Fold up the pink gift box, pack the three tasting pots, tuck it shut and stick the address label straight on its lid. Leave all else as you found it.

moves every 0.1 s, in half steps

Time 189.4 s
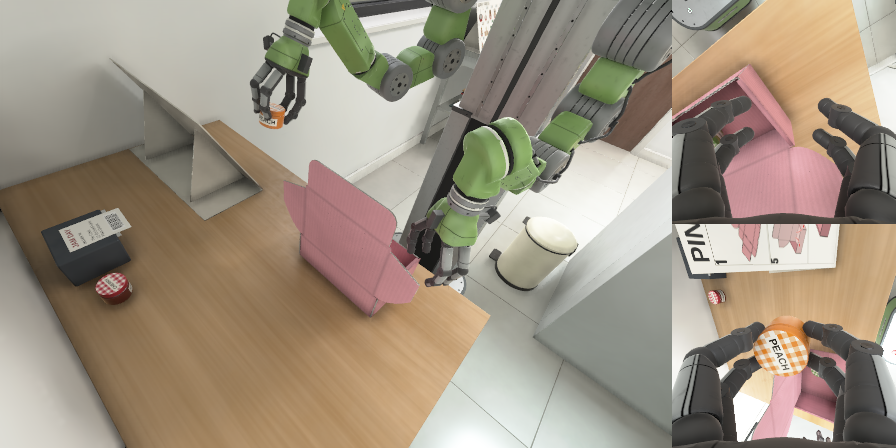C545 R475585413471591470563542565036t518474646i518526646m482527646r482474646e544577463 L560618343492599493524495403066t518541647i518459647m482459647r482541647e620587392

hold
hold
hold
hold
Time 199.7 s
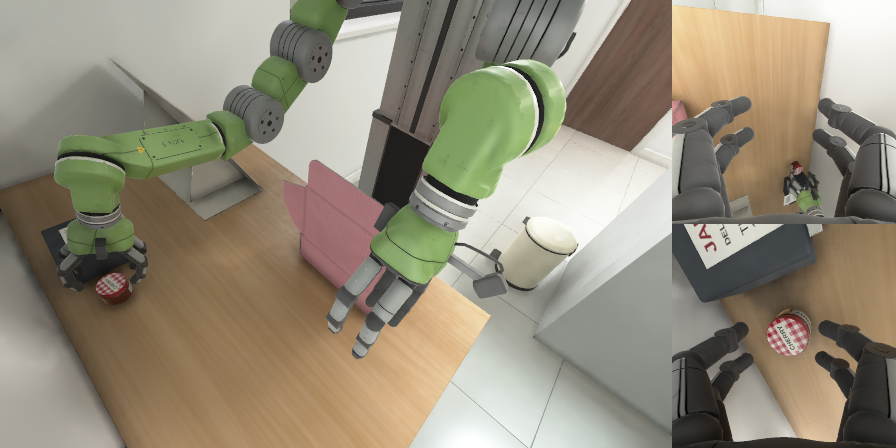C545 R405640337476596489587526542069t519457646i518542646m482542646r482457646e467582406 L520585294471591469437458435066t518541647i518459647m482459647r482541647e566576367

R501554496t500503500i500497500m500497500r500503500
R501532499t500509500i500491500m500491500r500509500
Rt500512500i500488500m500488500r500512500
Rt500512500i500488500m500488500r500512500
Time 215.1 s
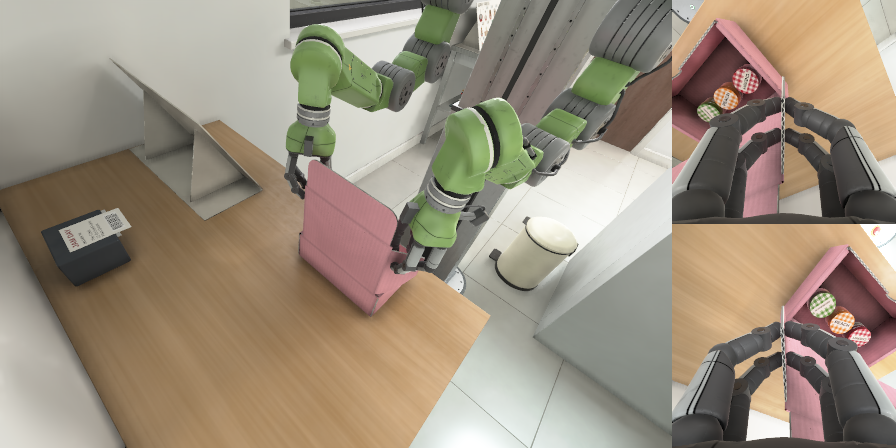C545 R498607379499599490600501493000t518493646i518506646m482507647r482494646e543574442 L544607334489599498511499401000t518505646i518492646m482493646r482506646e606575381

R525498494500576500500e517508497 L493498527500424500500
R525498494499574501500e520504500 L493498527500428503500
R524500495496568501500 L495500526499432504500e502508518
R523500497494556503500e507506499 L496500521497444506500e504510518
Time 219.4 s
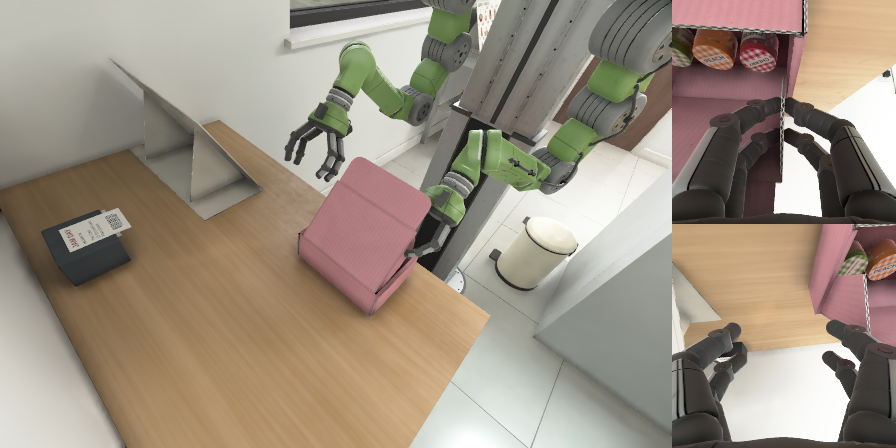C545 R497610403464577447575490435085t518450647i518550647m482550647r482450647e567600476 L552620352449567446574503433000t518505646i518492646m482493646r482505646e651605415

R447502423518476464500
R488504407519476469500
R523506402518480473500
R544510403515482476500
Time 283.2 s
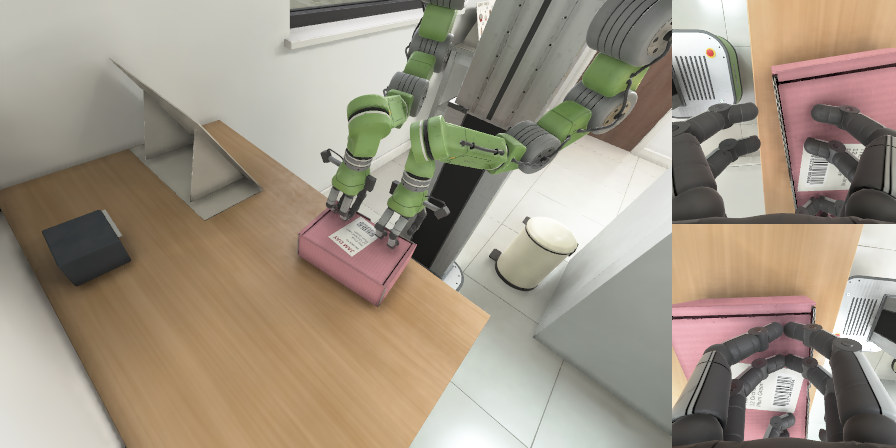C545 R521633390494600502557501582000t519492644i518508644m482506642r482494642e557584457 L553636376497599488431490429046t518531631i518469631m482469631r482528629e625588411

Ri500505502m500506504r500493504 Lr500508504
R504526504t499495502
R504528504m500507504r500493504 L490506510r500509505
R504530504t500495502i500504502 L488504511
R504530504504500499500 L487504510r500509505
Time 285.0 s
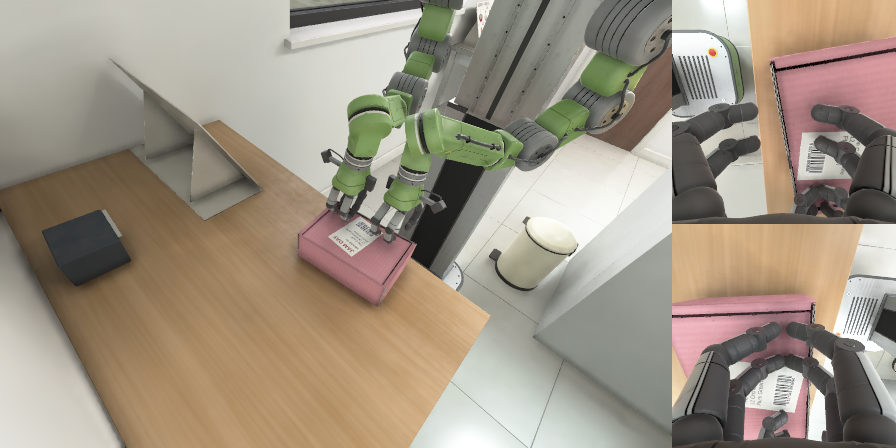C545 R521633390494600502558502582003t519490644i518510644m482507642r482494642e557584457 L551634378498599489430491430046t518531631i518469631m482469631r482539633e623586411

Rt500497502i500502501m500505503r500494503 L499496496r500492498
hold
hold
hold
L499500499
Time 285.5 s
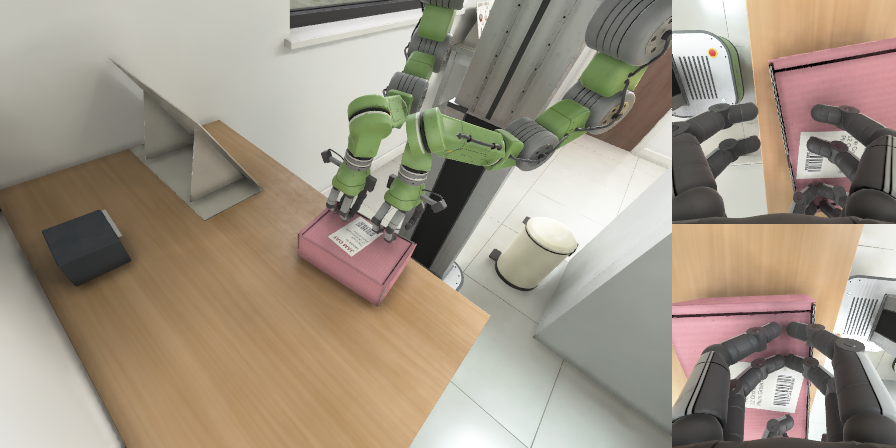C545 R521633390494600502557502582003t519491644i518510644m482507642r482494642e557584457 L551633378498599489429491430046t518531631i518469631m482469631r482531631e623586411

R503528506 Lt500499500i500503500m500503500r500497500
R503520506 L502500496t500493500i500508500m500508500r500491500
R503510506t500500501i500496500m500500502r500500502 L503498492t500490500i500512500m500512500r500488500
R503496506t500511496i500482492m500487495r500514495 L505496487501502499500t500489500i500512500m500512500r500488500
R501484504497500494500t500522488i500467479m500472483r500528483 L506496486501504499500t500491500i500507500m500507500r500495500
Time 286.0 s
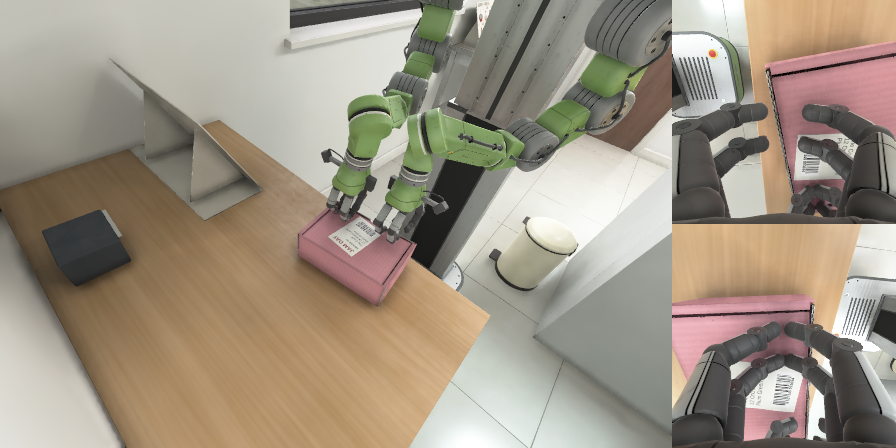C545 R521632390494600504557500582000t519492644i518505643m482506643r482494643e557583456 L552633376499599489429492430026t518522631i518480631m482480631r482520631e623586410

R493470501480496470500t499527482i500463471m500463472r500537472 L500498486503510497500t500493500i500505500m500505500r500495500
R489466500465494448500t499527482i500464472r500536472 L493498487503514497500t500504498i500504498m500504498r500496498
R489480500473496460500t500497503i500505504m500504504r500496504 L490498487503514497500t500504500i500501500m500501500r500499500
R494496500488498484500t500498503i500503504m500503504r500497504 L495502494t500498500i500501500m500502500r500498500
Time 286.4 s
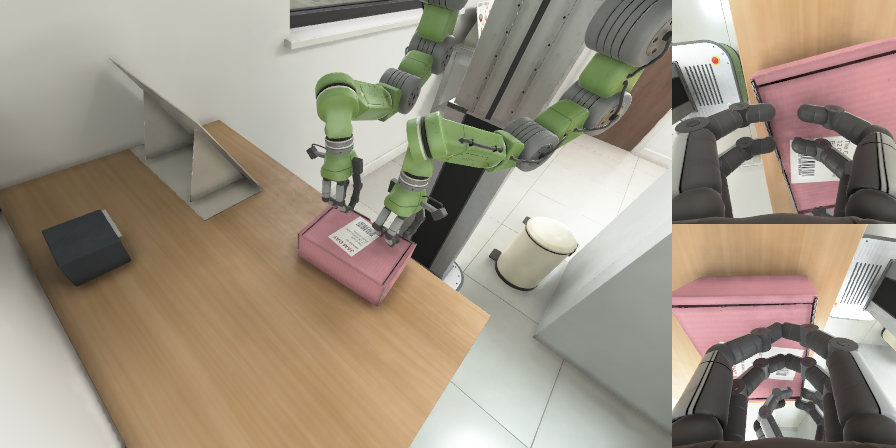C545 R520627390520597487555500583000t518493644i518504643m482506643r482495643e552583459 L551633373500600492423495436019t518520630i518485630m482485630r482516630e620584408

R500500500t500499502m500501503r500499503 Lt500493497i500508496m500508496r500491496
Rt500503501i500498502m500497501r500503501 L503500500t500498500i500500501m500500501r500499500
Rt500503499i500497499m500497499r500503499 Lt500498500i500502500m500502500r500498500
Rt500516491i500477487m500477487r500523487 Lt500500501i500497502m500496502r500504502
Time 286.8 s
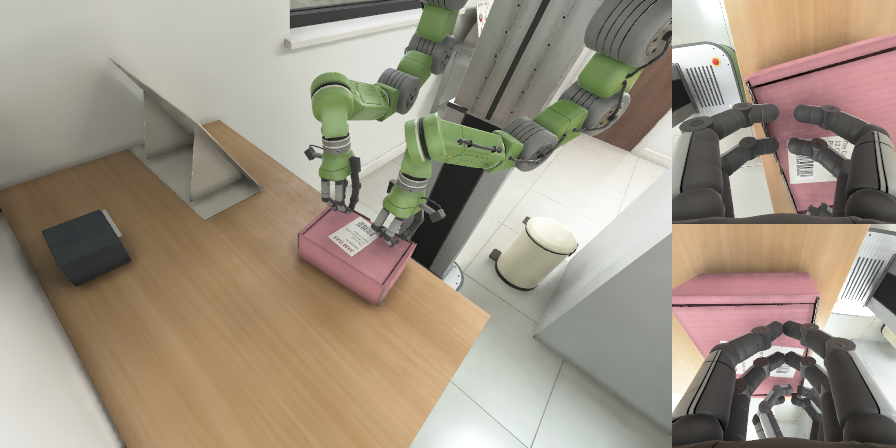C545 R520627389521597486555500584000t518493647i518506647m482507647r482494647e552583459 L550633372500600492423495437013t518516630i518487630m482487630r482512629e620584408

Rt500527483i500464474m500463474r500536474 Lt500499501m500498501r500502501
Rt500519490i500473484m500473484r500527484 L499500499500502500500
R500506503t500511494i500483491m500483491r500517491 L495500494503508497500
R501512501t500504498i500493497m500494497r500507497 L492500488504512496500
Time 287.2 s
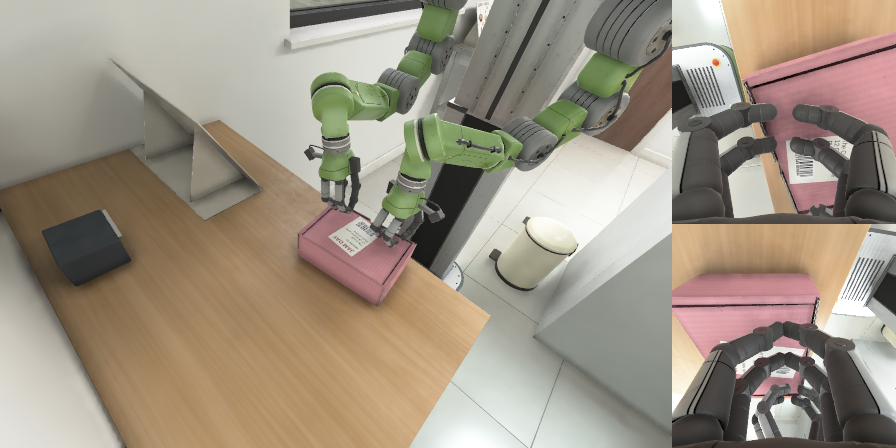C545 R520627389521597486555500584000t518495646i518504646m482505645r482495646e552583459 L550633372500600492422495438013t518515631i518486630m482486631r482514630e619583407

R501518501499500499500t500501499i500498499m500498499r500502499 L488500484504516496500
R501520501t500501499m500498499 L489500483504516496500
R501520501500500500500 L490500487503512497500
R501518501t500503499i500495498m500495498r500505498 L493500490501510499500
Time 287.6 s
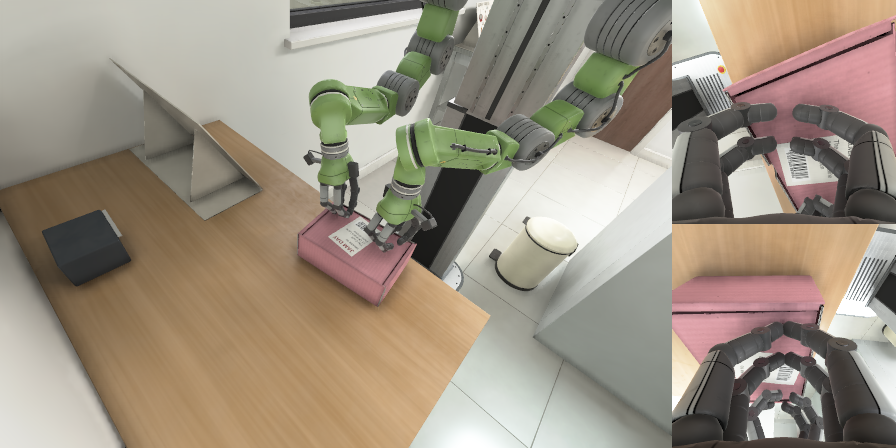C545 R520631389521597485555501584000t518493645i518506646m482507646r482494646e552585459 L547633368503600496415500447013t518515631i518486630m482486631r482514630e614581404

R503522503t500516492i500476487m500476486r500524486 L496502493501508499500
R503524503t500527483i500461472m500462471r500538471 L495502494501506499500
Rt500531478i500458465m500458464r500542464
Rt501530479m500458465
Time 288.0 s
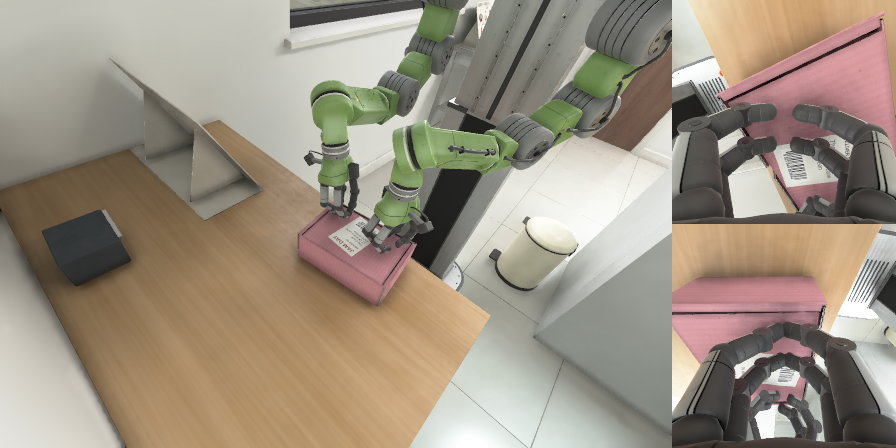C545 R519631389520597485555502583000t518495644i518504644m482505645r482496645e552585459 L546633367504600496413502451013t518515631i518486630m482486631r482514630e612580403

Ri500458466m500458466r500541466
R504522507
Rt500497503i500501502m500500502r500500502
Rt500499503i500500502m500499502 L500500500
L499500501
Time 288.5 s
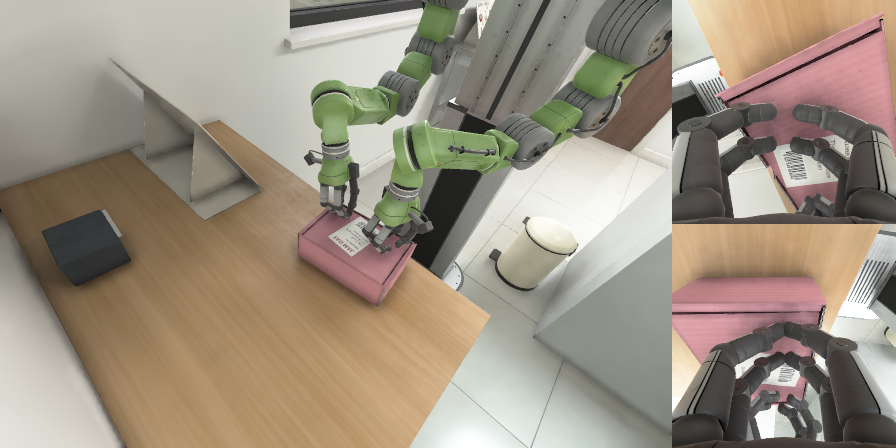C545 R519631389520597485555502584000t518495645i518506645m482507647r482493647e552585459 L546633367504600496413501451013t518515631i518486630m482486631r482514630e612580403

Rt501500501m500497499r500503499
Rt501511494i500481490m500477487r500524487
Rt501523485i500465476m500462472r500539472
Rt501530479i500457466m500455462r500546461
Ri500458466 Lt500501500i500499500m500499500r500501500
Rr500544462 L500500503501498499500t500506500i500493500m500493500r500507500
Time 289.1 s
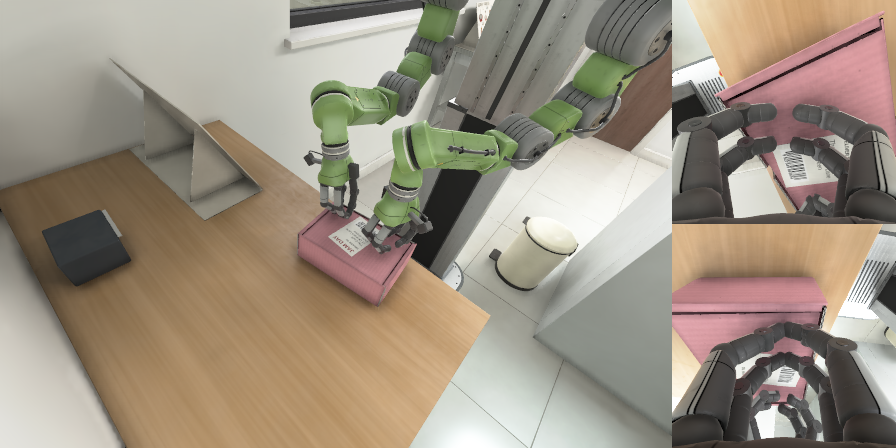C545 R519631389520597485555502584000t518496644i518505644m482505646r482496646e552585459 L546633367504600496413501451013t518515631i518486630m482486631r482514630e612580403

Ri500458467 L501500504501492499500t500509500i500490500m500491500r500510500
L503500506501482499500m500492500
L503502509503474497500
L504502510504472496500
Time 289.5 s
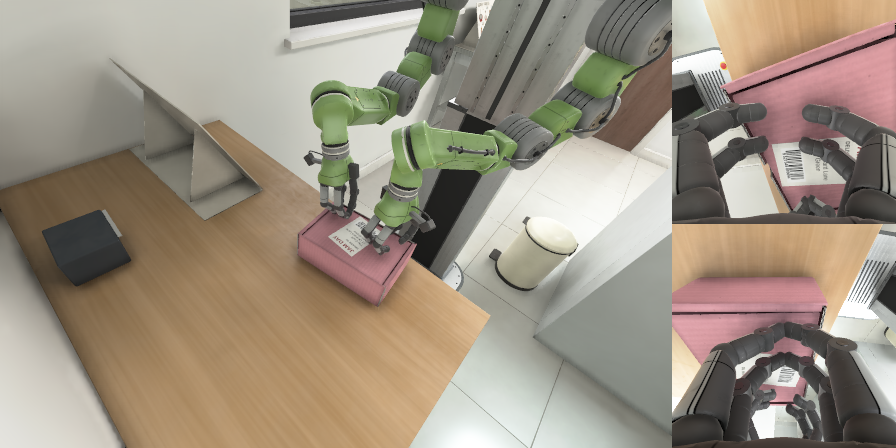C545 R519631389520597485555502584000t518496644i518505644m482505646r482496646e552585459 L547634369505600498419503441031t518524631i518476630m482477631r482524630e612580403

L505502511504472496500
L505502509503476497500
L504502507503482497500
L501504504501490499500
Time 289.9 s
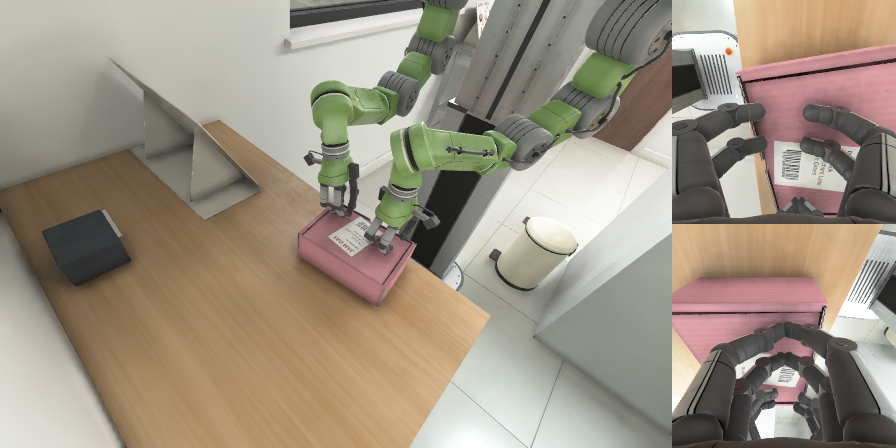C545 R519631389520597485555502584000t518496644i518505644m482505646r482496646e552585459 L548634370507600502431507428032t518524631i518476630m482476631r482524630e612581403

L498506504
L497506503
L497504503
L496502504
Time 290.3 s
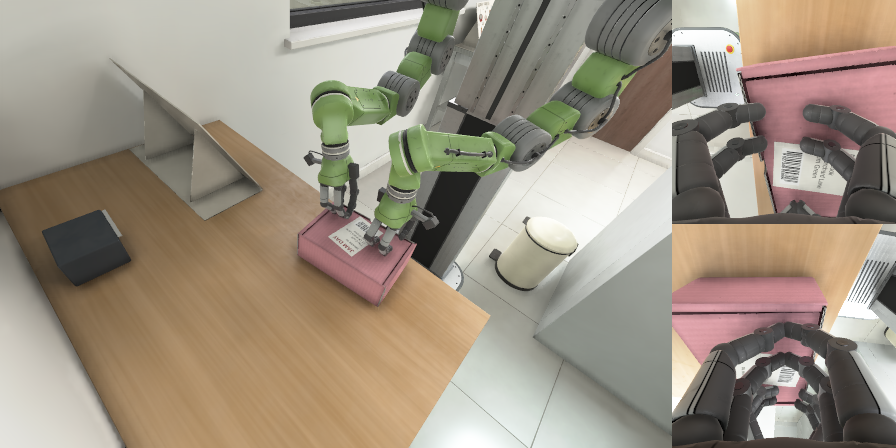C545 R519631389520597485555502584000t518496644i518505644m482505646r482496646e552585459 L548635371508600502432507427032t518524631i518476630m482476631r482524630e611581403

L494500505
L493500507
L493500510r500500501
hold
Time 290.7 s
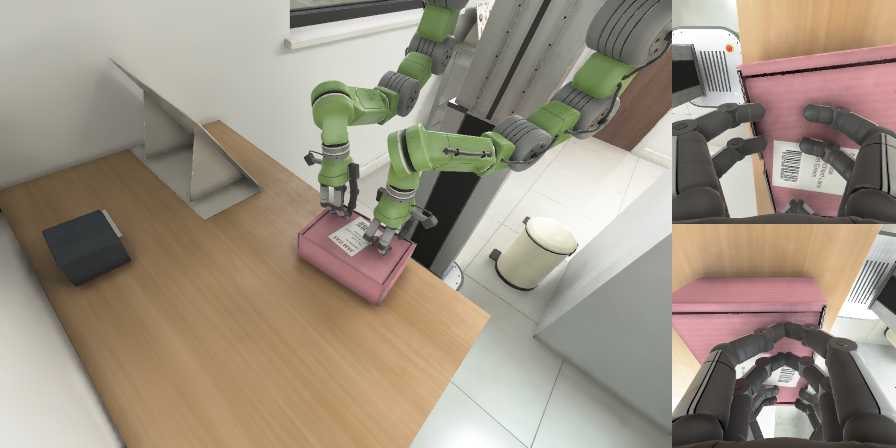C545 R519631389519597485555502584000t518496644i518505644m482505646r482496646e552585459 L547635371508600502432507427032t518524631i518476630m482476631r482524630e611581403

hold
Rt500528480 L493498507503500503500
L493498507504502504500
L493496507505502511500
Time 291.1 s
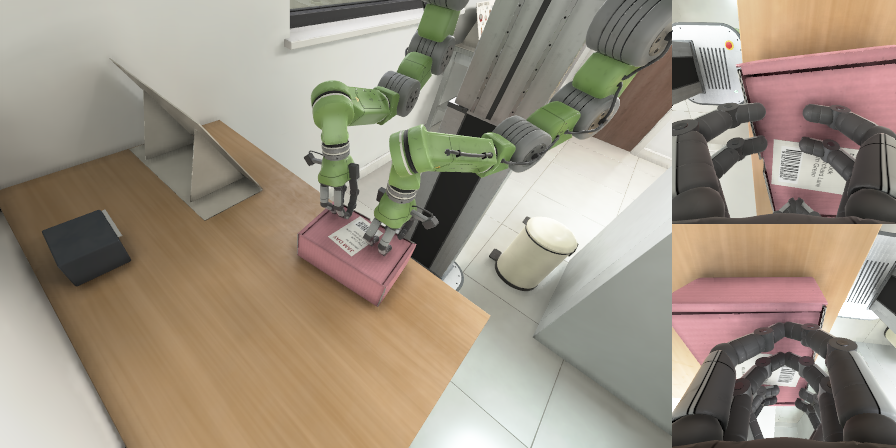C545 R519631389519597485555502584000t518496644i518505644m482505646r482496646e552585459 L547635371506600504433507426032t518524631i518476630m482476631r482523631e612582403

L494496508508502520500r500501501
L494496508508498526500
L493496507506494527500
L491496508502486526500r500502501
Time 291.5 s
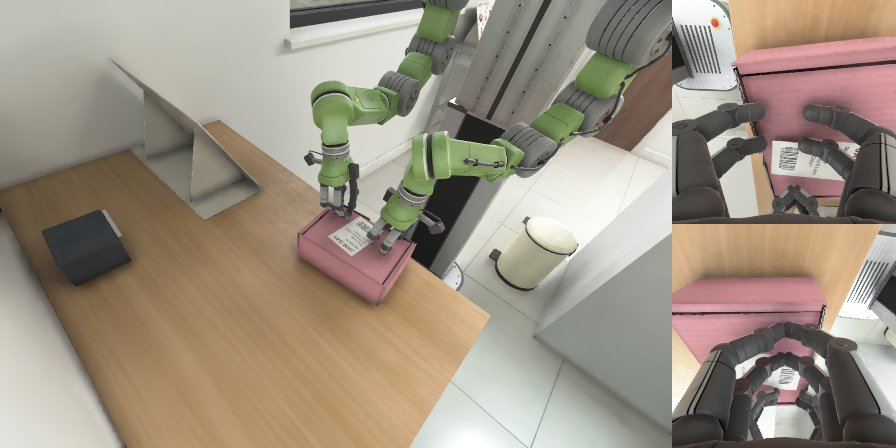C545 R519631389519597485555502583000t518496644i518505644m482505646r482496646e552585459 L546635372490599508435500424032t518524631i518476630m482476631r482522630e618586404

L491496508498480521500t500498500i500502500m500502500r500500501
L491496508494474517500t500498499i500503499m500503499r500498500
L489496505491468511500t500494497i500509497m500510496r500492497
L490498504490466507500t500488494i500518491m500518490r500483491
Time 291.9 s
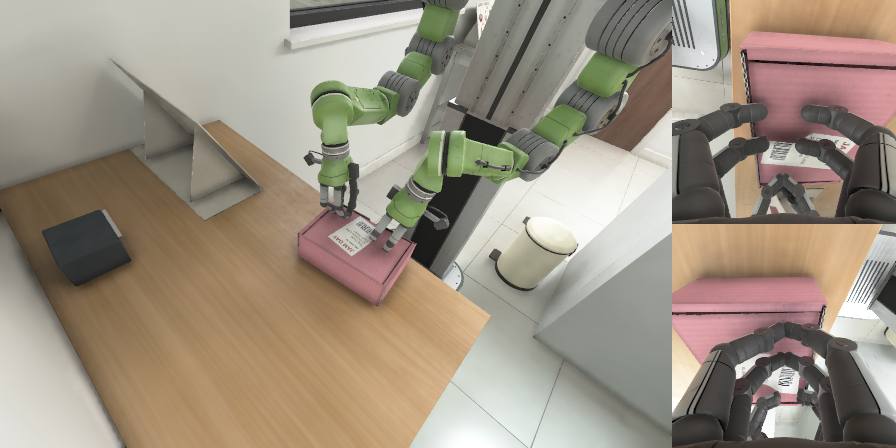C545 R519631389520597485555502584000t518496644i518505644m482505646r482496646e552585459 L545634373477597502451490414026t518521630i518479629m482478630r482519629e625591408

L490498501490466504500t500487494i500519490m500521489r500481490
L490498501490468504500t500487494i500519489m500527484r500475484
L492500500490470504500t500493497i500510495m500526485r500476484
R505522506 L493502498491474503500t500497500i500503501m500522490r500479487
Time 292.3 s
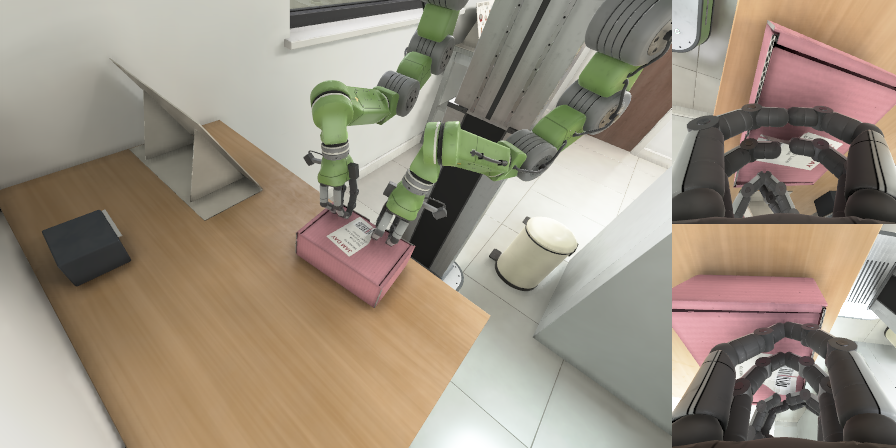C545 R519631389520597485555502584000t518496644i518505644m482505646r482496646e552585459 L543634373475596489472482406000t518509624i518496621m482496619r482509626e626593410

L497500500494480500500t500497501i500502502m500503505r500490496
L497500500497488500500t500506505i500490508m500491510r500506505
Lt500506505i500490507m500491509
Lm500490509
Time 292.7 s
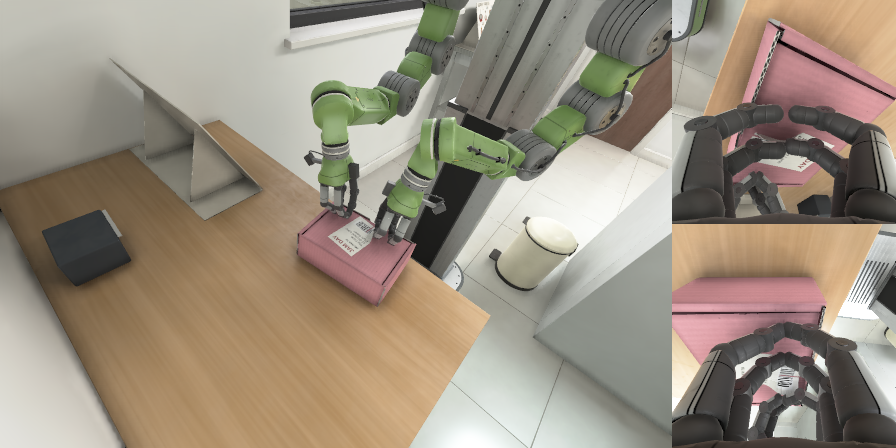C545 R519631389520597485555502584000t518496644i518505644m482505646r482496646e552585459 L543633373476596485482480404003t518511628i518492627m482495622r482508628e627593411

Lm500488510r500507503
Lm500486511r500508503
Lm500484512r500509503
L496504501501498499500m500482513r500510504
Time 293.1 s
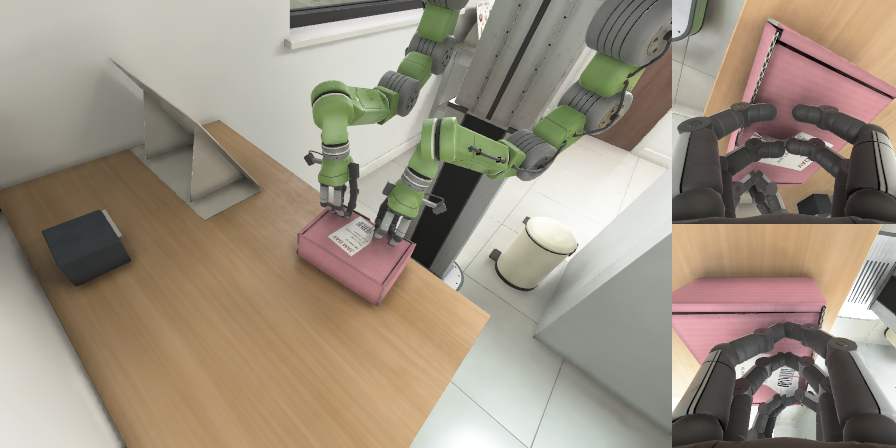C545 R519631389519597485555502584000t518496644i518505644m482505646r482496646e552585459 L543633373475596485482480404013t518514631i518486630m482494624r482510629e627593411

L495502513512488492500m500480513r500510503
L495500524523478484500m500478513r500511503
L492500521527474482500m500479512
L494498514527474485500m500497501
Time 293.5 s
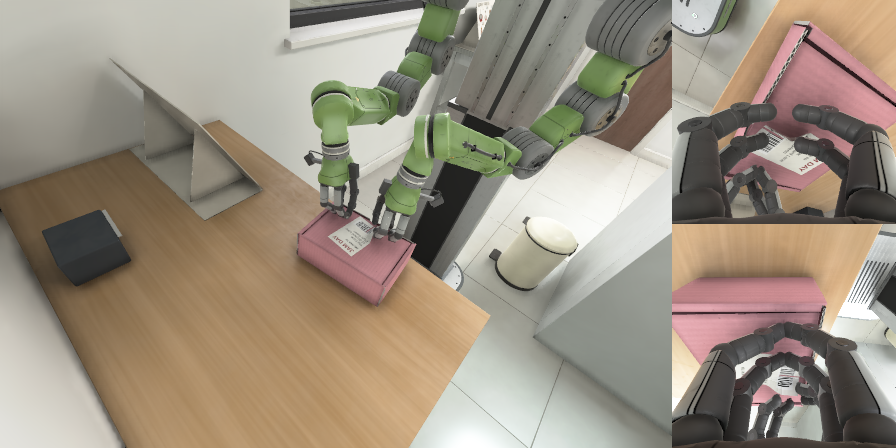C545 R519631389520597485555502584000t518496644i518505644m482505646r482496646e552585459 L543632376484599495494494400013t518515631i518486630m482475637r482519630e621590409

L494498511527472485500m500509495r500502503
L494498508526470487500m500512493r500498501
L494494505524468488500r500494499
L494494505523468489500r500494498
